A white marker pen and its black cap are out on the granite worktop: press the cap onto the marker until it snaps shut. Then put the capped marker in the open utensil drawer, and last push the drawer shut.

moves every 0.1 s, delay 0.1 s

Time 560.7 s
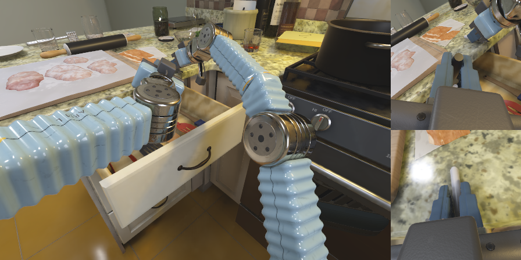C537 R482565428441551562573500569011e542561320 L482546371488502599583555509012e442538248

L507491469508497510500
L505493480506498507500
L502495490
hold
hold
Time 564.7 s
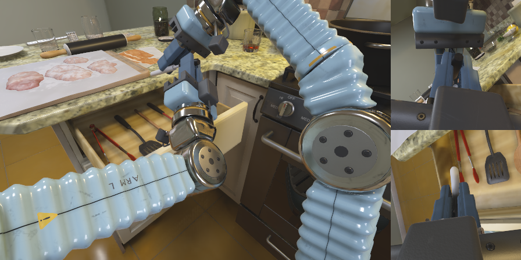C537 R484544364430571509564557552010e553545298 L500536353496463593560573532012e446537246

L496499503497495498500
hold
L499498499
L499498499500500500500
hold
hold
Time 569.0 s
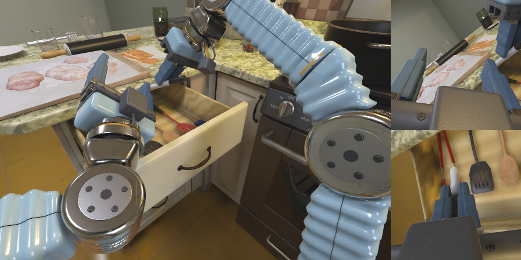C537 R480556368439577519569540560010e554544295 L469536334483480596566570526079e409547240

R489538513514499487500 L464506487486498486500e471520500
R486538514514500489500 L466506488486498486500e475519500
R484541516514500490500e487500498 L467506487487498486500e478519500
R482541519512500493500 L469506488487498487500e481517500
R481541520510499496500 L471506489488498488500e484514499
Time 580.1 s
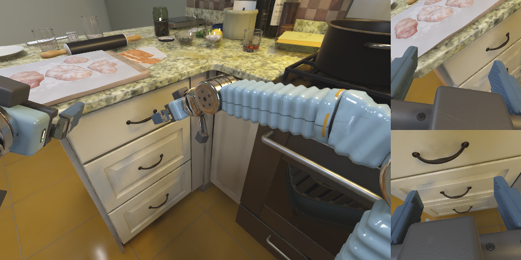C537 R482584378445558560574500568094e565541281 L441542324479525595589545508094e388563240

done
